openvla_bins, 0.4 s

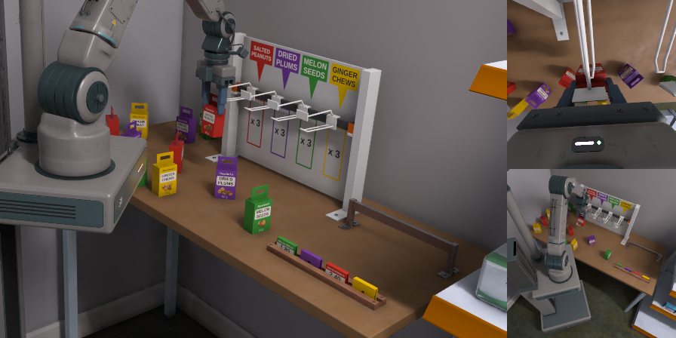R -109 -169 1800, -9 93 35, 69 31 -66, 53. Base. Camera 707, 8 -93 -36

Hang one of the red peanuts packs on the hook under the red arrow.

137 126 137 121 124 138 120 128 128 128
